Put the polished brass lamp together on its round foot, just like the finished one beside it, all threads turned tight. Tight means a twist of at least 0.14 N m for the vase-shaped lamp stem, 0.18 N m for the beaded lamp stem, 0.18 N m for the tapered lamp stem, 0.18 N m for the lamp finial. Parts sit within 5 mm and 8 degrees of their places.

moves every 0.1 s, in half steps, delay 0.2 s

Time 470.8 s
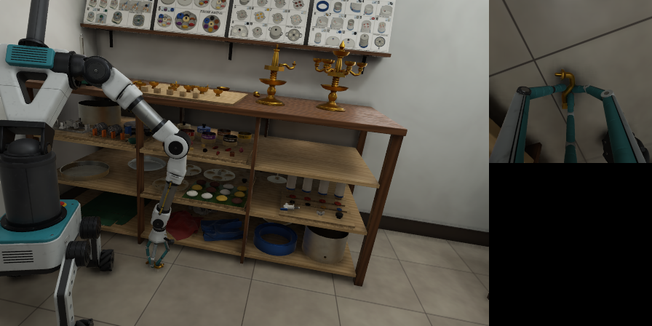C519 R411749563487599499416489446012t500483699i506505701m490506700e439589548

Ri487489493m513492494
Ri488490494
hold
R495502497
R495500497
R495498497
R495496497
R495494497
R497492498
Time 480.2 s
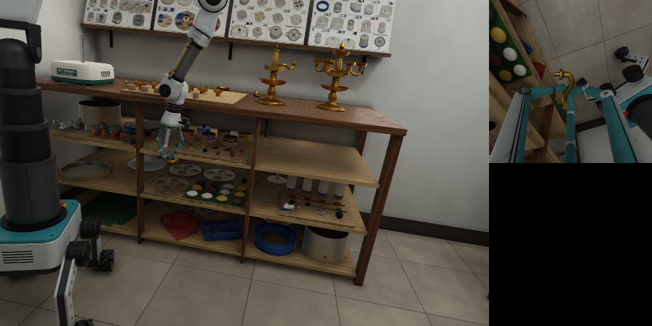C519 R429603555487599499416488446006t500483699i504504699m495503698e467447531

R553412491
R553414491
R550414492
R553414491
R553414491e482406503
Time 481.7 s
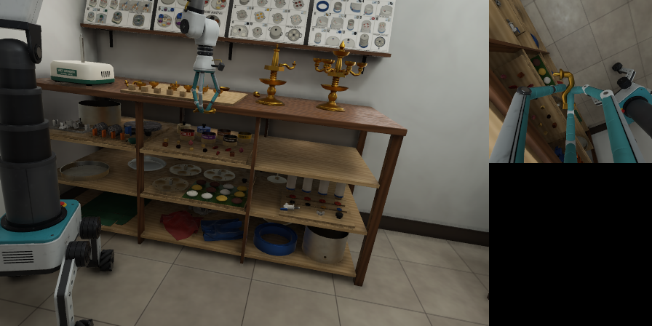C519 R466548551506600498408505462006t500483699i504504699m495503698e456388521

R547416497504522472500
R546418503504524472500
R546420510506524473500e477468473
R546424518507524471500
R544426524508524472500
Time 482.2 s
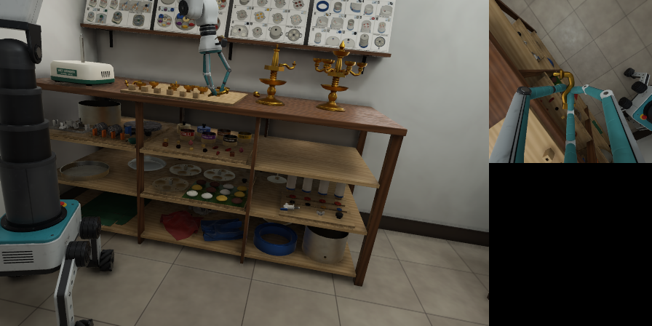C519 R477531551525597498406523477006t500483699i504504699m495503698e448376513

R541430529508522472500
R541434536509522470500
R540438542509522470500
R538442548512522470500
R536446554514520471500
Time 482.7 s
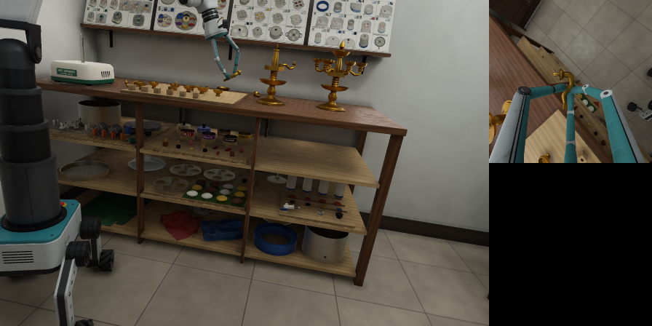C519 R489515558546589498411546497006t500483699i504504699m495503698e445372510

R533450559514520471500
R533452564516520472500
R529456569516520472500
R527460572517518470500
R528464575517518470500
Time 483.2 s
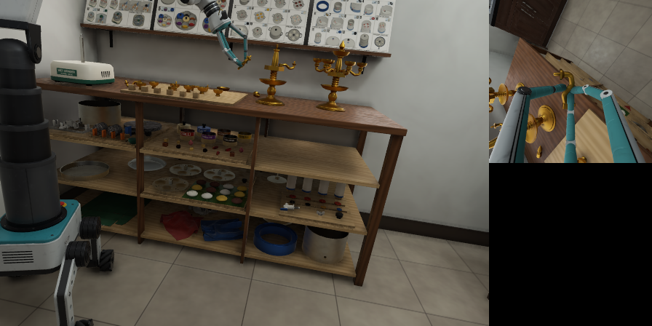C519 R498504570562578497423562514006t500484699i504504699m495503698e447374516

R527466579518516471500e532552547
R526466581518516471500
R528466582518514471500
R528466582521514471500
R529466585520512472500
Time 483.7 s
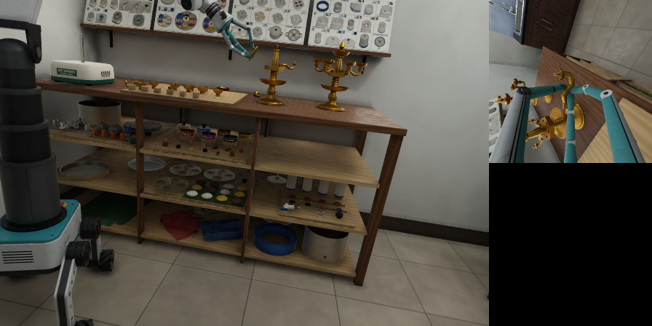C519 R507495589578562497442575534006t500484699i504504699m495504698e452384526

R529464585520510472500
R530464583518510476500
R530464583518508476500
R532468583517508478500
R536478580516506479500e512578548
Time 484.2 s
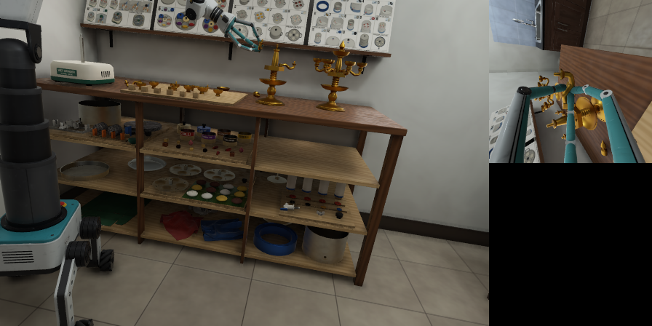C519 R515487608589546497461578549006t500484699i504504699m495504698e457398537

R543506566514504483500e510584547
R547534549512504484500e509588541
R546558525509502489500e509580530
R542566508
R533558497
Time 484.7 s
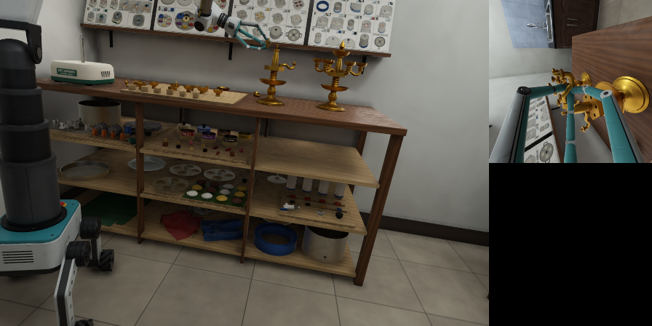C519 R525490622594535496474578557006t500484699i504504699m495504698e459415546

R522544495
R509524497
hold
hold
hold
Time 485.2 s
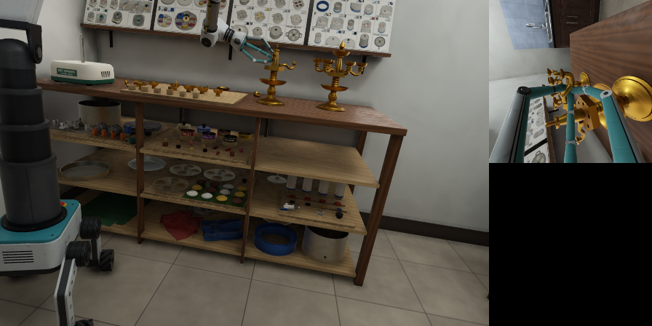C519 R530500622594534497474577558006t500484699i504504699m495504698e460421548

hold
hold
R499500502
R502506508
R502510511498500499500
R501510510
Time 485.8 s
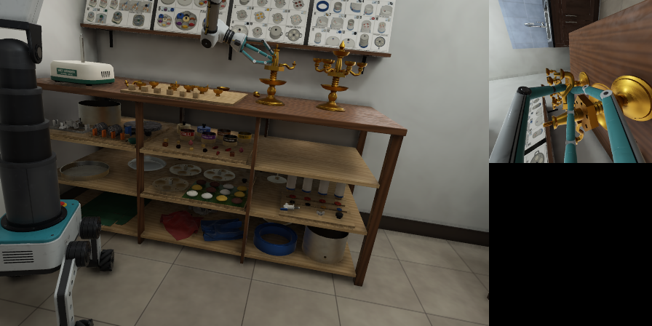C519 R530501624594534497474577558006t500484699i504504699m495504698e459422550

R498504506497498501500
hold
hold
hold
hold
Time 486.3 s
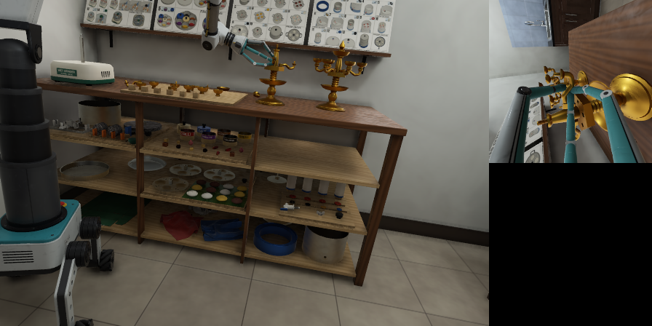C519 R531502625594534497473578557006t500484699i504504699m495504698e458422553

hold
hold
hold
hold
R495494492
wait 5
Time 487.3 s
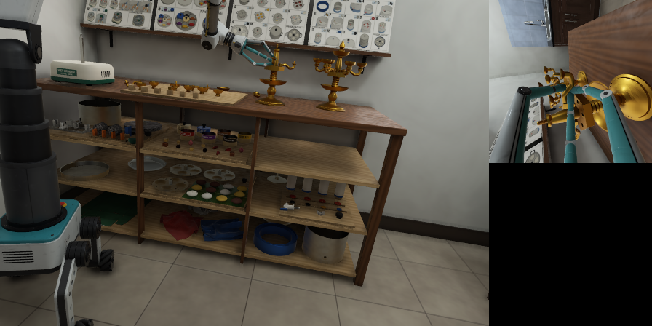C519 R530502625594534497473578557006t500484699i504504699m495504698e458422552

R498496496503502499500
R499498494
R499502494
R499504494
R498504496
R498502496
R501500491
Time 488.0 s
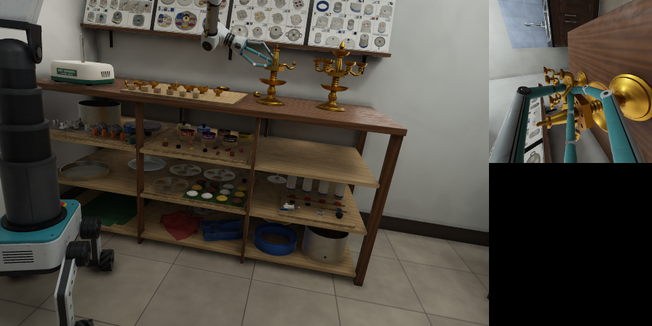C519 R531503625594534496474578558006t500484699i504504699m495504698e458422553

R502498489
R499498490497500498500
R494498494495500497500
R497500498493500496500
R498500499493500496500
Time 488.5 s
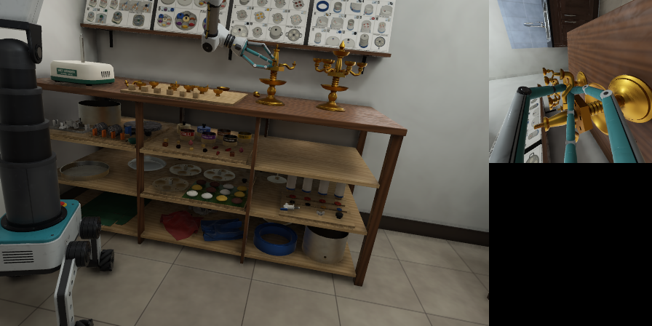C519 R531504624594534496474578557006t500484699i504504699m495503698e458423554

R500500500490500494500
R497500501491500492500
hold
R495498497497500498500
hold
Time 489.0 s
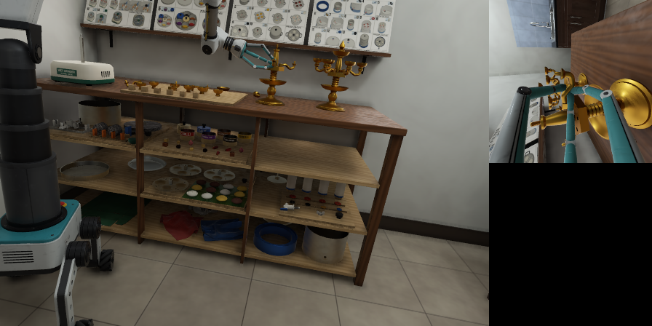C519 R531505625596529494478583551006t500484699i503504699m495503698e454423559

R498494496
hold
hold
hold
R498494496493500496500
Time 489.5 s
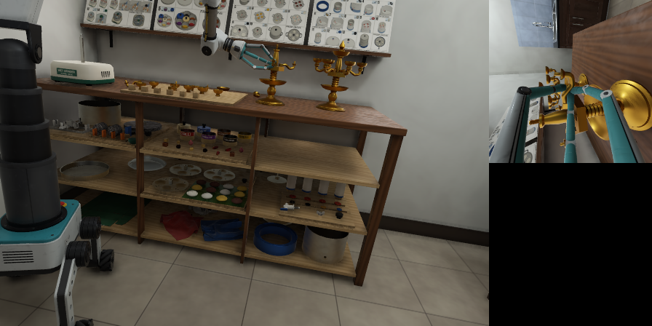C519 R531505625596529494478583551006t500484699i503504699m495503698e454423559

R494492498485500490500
R493494500480502490500
R493496500485502493500
R497500498
R498500496497500501500
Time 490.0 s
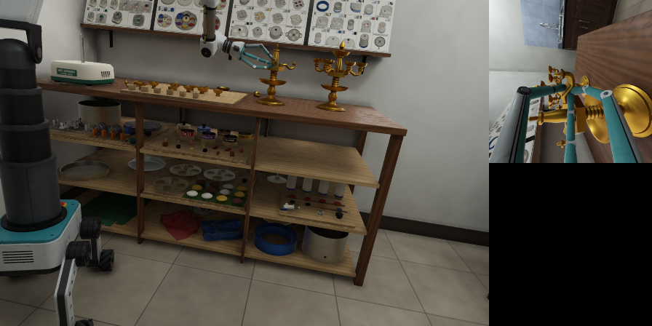C519 R530505625597523491483589543006t500484699i503504699m495503698e451423565

R498500496
R498500496
hold
hold
hold
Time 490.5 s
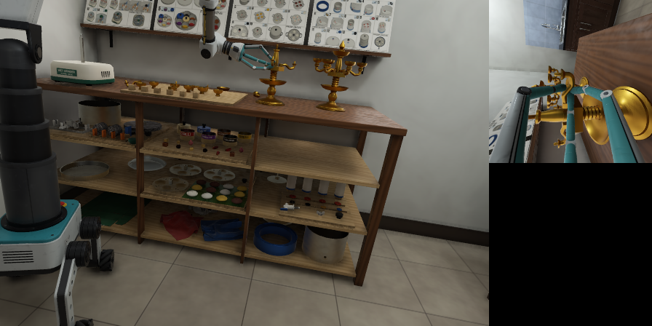C519 R530506625597524490482589542006t500484699i503504699m495503698e450423565

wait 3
R498496496
hold
R497498498
R497498498
R498500496
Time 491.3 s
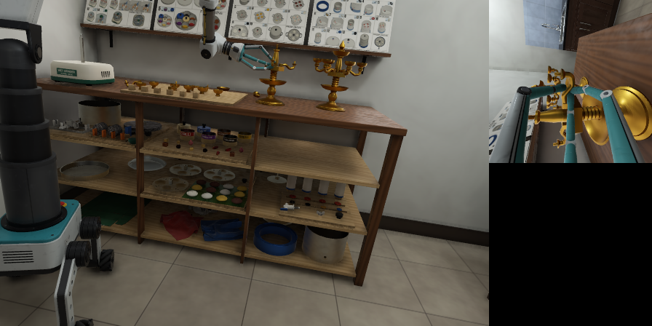C519 R530506625597524490482589542006t500484699i503504699m495503698e450424566

R498500496
R499502497
R499502497m512494494
R498496496
hold
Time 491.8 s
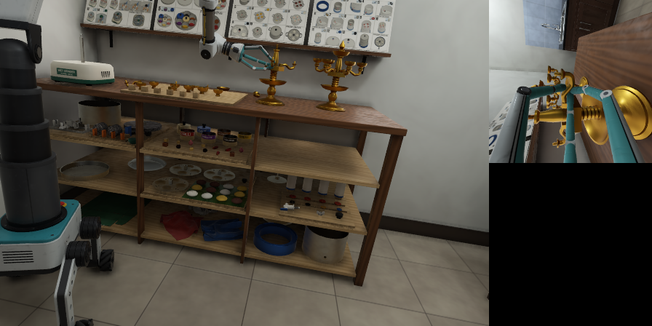C519 R530506625597523491483589542005t500483699i503503699m495502698e450424566

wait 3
R499496497
Rt500509497i490493495m509496496
Rt500503499i497498499m503499499
R499494494t500499500i501500500m499500500
Rt500499500i501501500m499501500
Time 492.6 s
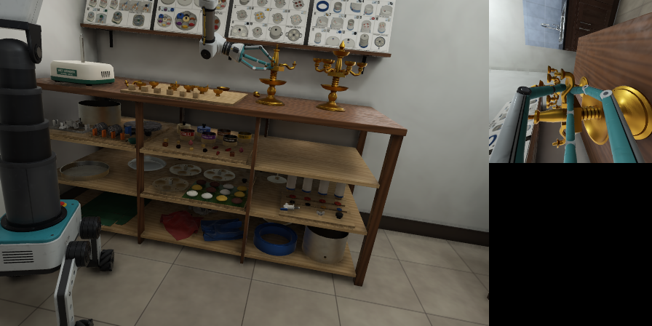C519 R530506625597524491482589542007t500482699i504504699m494503698e450424566

Rt500498500i501501500m498501500
R499494494t500498500i502501500m497501500
R499492494t500497500i503501499m496502500
Rt500499500i503501499m495502500
R497492493t500502500i503500499m496502500
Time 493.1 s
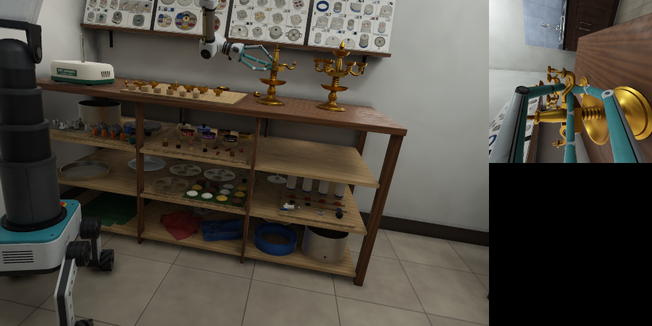C519 R530506625597524491482589542013t500480699i506506699m492504698e450424565

Rt500503500
R494494494t500503500i502499500m501500500
R491494496
R486492496i501498501
R477490495
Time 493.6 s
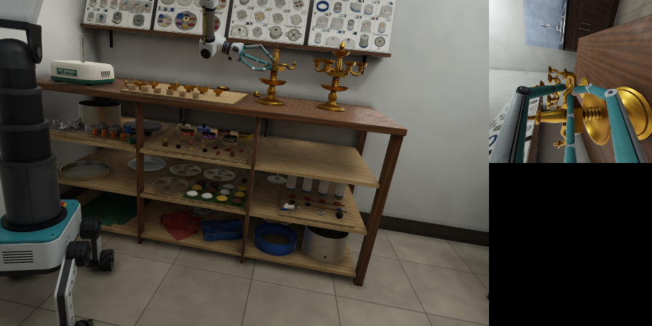C519 R530506624597524490482589542015t500482699i508508698m489506698e451423565

R472488496
R467488496i501500500m498501500
R466488497i506503500m496503501
R470490495t500499500m495503501
R477492495
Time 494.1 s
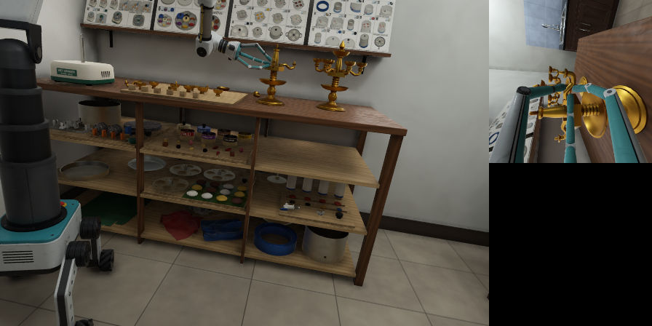C519 R524504624597524491482589542016t500483699i511507699m488507698e450421565

R486494496i502501500m498501501
R492494497
hold
hold
R498496496
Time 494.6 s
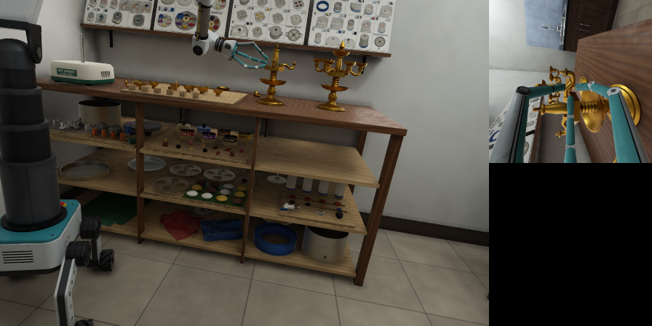C519 R521504624597524490482589542024t500482699i516509699m484509700e450421565

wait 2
R504486500487492506500t500504500i496498500m504497500
R510476506474486512500
R515470507464480515500t500504500i496498500m505497500
R513470506461478516500t500504500i496497500m505498500
R511472505461476516500t500504500m505498500
R510474506461476516500t500504500i496497500m505498500
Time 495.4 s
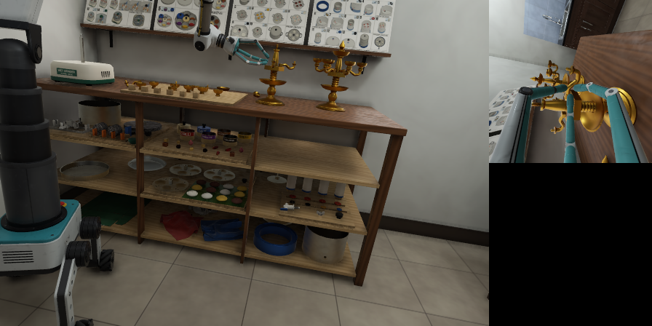C519 R524500626595531496470593519011t500487699i510506699m491505700e452416560

R511476505461474516500t500504500i496498500m504497500
R511476505463472514500t500504500i496498500m504497500
R509476504463470514500t500504500i496498500m504497500
R511476502462470511500t500504500i496498500
R509476504463470510500t500505500i496498500
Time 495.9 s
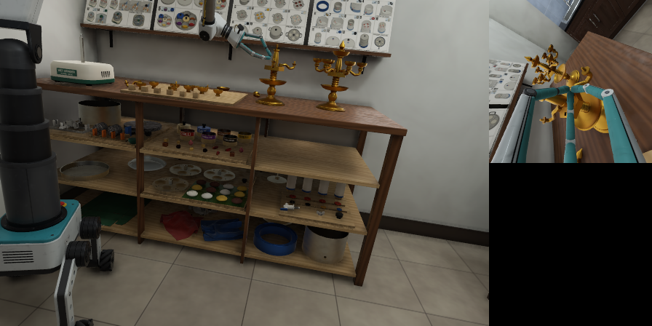C519 R526497629591541504459591488001t500493699i506503700m495503700e454408553

R511476505465468511500t500503499i495497498m506497497
R513476506466468509500t500505498i493496497m508495496e489464491
R516480505466466509500t500505498i492495497
R522490507468466506500i493496497
R526502507471468505500
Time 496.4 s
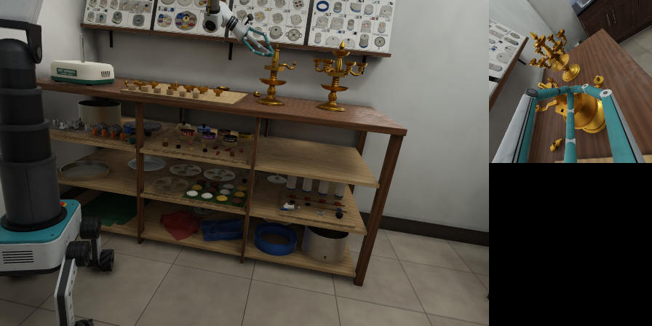C519 R529493631585551513460579454000t500494700i505503700m496502700e452398550

R527518506481478504500m508496497
R526526505
R516522501
hold
hold
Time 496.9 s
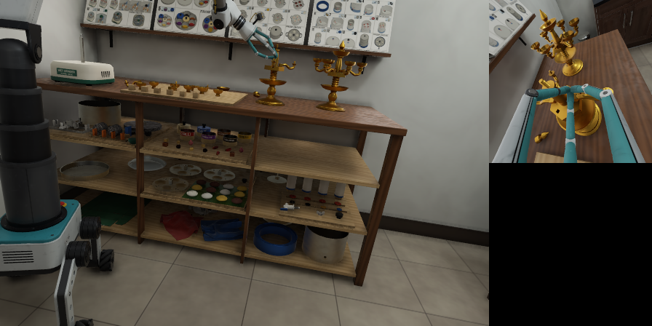C519 R534497633581555518465571438000t500494700i505503700m496502700e452399550

Rm507496497
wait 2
Ri494496497
hold
R497496498
R496496500
hold
Rt500504498
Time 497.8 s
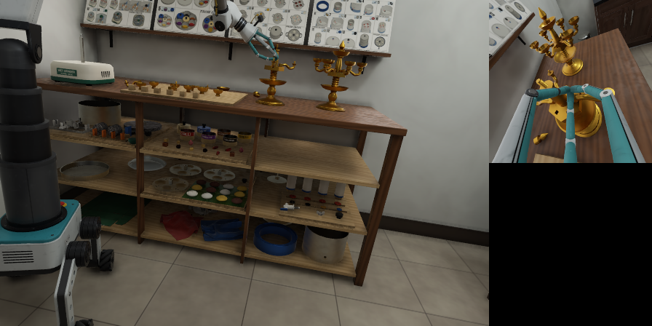C519 R534498633581555518465571439000t500494700i505503700m496502700e452400550

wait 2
R498500496
R498504496
R496508495
R496508495
R496508495
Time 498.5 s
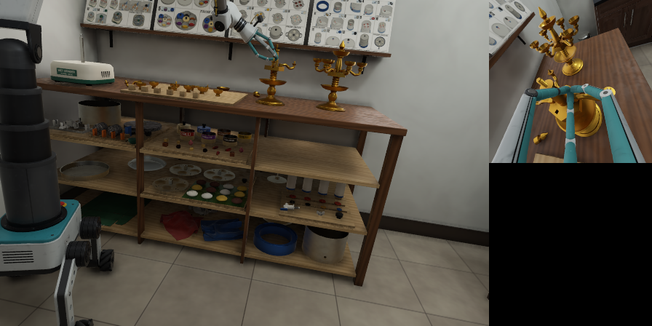C519 R534498633581555518465571439000t500494699i505502700m496502700e452400550

R498508496
R498510496
R498508496
R498506496
R499506497i494497498m506498498
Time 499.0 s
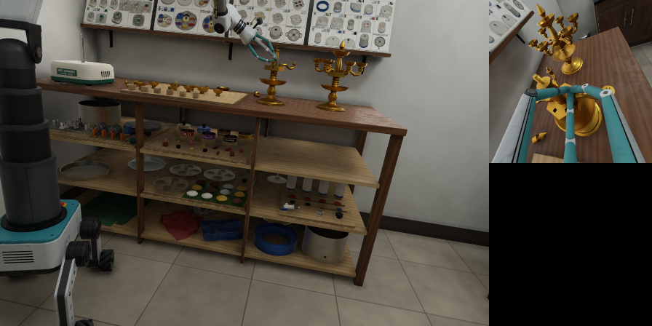C519 R534500633581555518466571439000t500493699i505502700m496501700e453402550

R499508497t500505498
R500508496m505499498
R499498497t500505498m505500498
R500496496
R499496497i494498498m504501499
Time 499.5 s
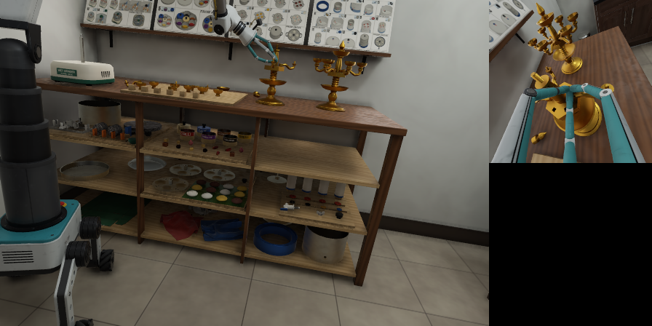C519 R534501633582555518466571439000t500491700i506501700m497499699e453403551

Rt500505498
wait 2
R498494496t500504499i495498498
R496486495t500501499i498500498m500503499
R490476494t500495500i504503499m494506500
R481464493t500492500i507504500m491507501
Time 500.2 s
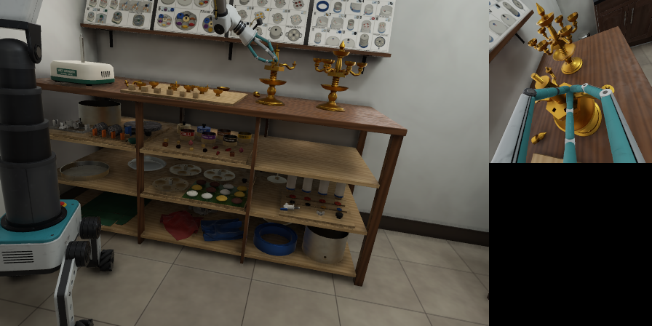C519 R534501633581555518465571439000t500492699i506501700m496501699e453402550

R469452489t500493501i507504501m492506501
R460444488t500498501i504503501m496503501
R450438485t500501500i501501500
R443434485m501499500
R440430483t500501500i499500500
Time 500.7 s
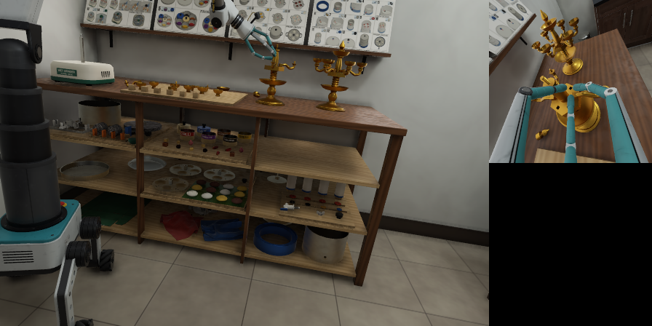C519 R529493632581555518466571439017t500485700i513506700m487509700e450392548

R441426484
R449434484t500501500m501499500
R458446487
R475466491t500501500i499500500m501499500
Rm501499500
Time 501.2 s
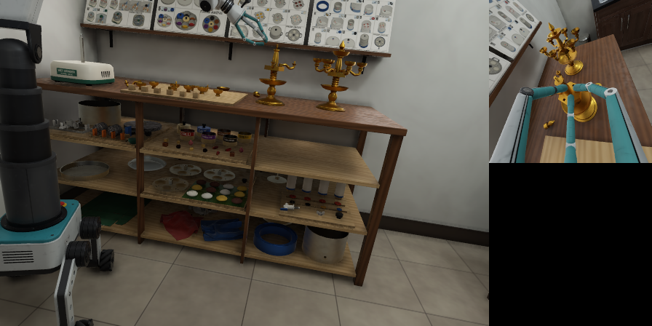C519 R517478629581555518466571439014t500487699i512506700m488507700e443380543

hold
hold
hold
hold
hold
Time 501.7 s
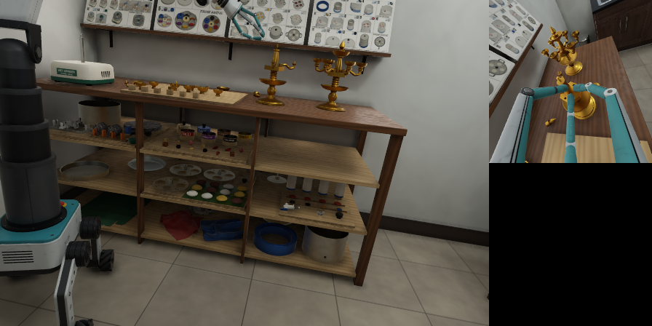C519 R515475629581555518465571439012t500487699i511506700m489506700e442378542

R497496501502500501500
R497496508506496502500
R498492518511494505500
R497492527516490508500e520514484
R496488536521488511500e523516479
R492488545527484513500e529520473
R487482553531480515500e533526467
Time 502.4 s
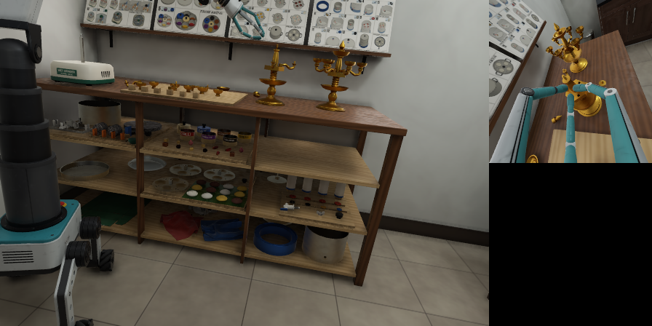C519 R514475635577557529465575444012t500487699i511506700m489506700e445379540

R481480559533476519500e538532463
R473480561534474522500e541538458
R463476564537470524500e544544457
R452478564538466527500e545550455
R439476565537462528500e546558454
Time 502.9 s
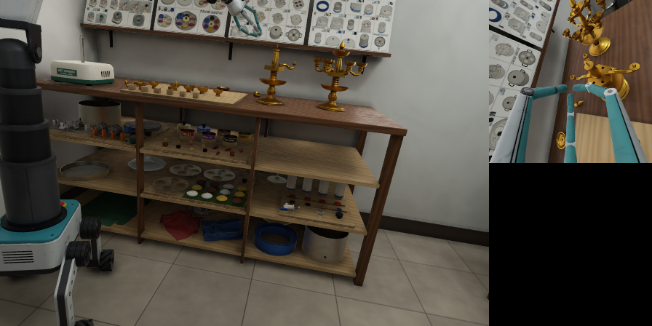C519 R509471649563557553463582456012t500487699i511506700m489506700e451384531

R423478560533458531500e547566456
R409480556532456532500e548574459
R394484546526452533500e544578464
R382488536522450533500e543584470
R368496524516446531500e538588477
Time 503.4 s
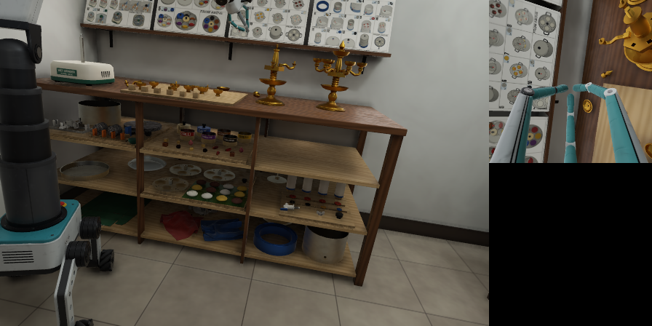C519 R491467665530551581456582465012t500487699i511506700m489506700e460396521

R358504514511444531500e535592487
R350516501503442528500e529594495
R346526489495442526500e526596505
R347536475487442520500e520594513
R353544465480444516500e514590526
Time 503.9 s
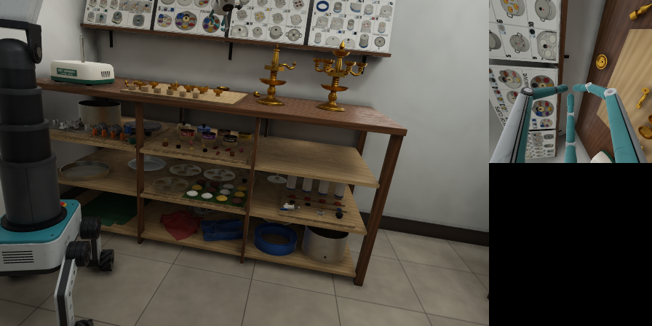C519 R453470669479547586456574449012t500487699i511506700m489506700e467413517

R363554455473444509500e508582536
R376560449470448502500e502574544
R393564445466452494500e498566551
R412564444463458488500e496560554
R433564445460464481500e489546557
